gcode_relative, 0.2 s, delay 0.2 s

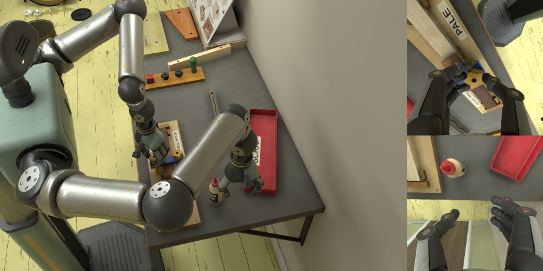R 561 -270 161, -1 1 -100, 100 -1 -1, 60, tips 0 -39 145, 23 38 147, 0 38 147, -23 38 147. L 348 -16 106, 0 0 -100, -73 68 0, 29, tips 0 22 145, 23 -14 145, 0 -24 147, -23 -15 145. Base. Camera 311 -831 1132, 17 63 -76, 95 -31 -5

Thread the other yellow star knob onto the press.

T1 G91 G1 X0.0 Y0.0 Z0.0 A0.0 B0.0 C0.0 S60.5
T2 G91 G1 X1.0 Y0.5 Z-0.2 A0.0 B0.0 C-24.2 S13.8
T2 M100 (thumb) 0.0 -1.1 -0.6
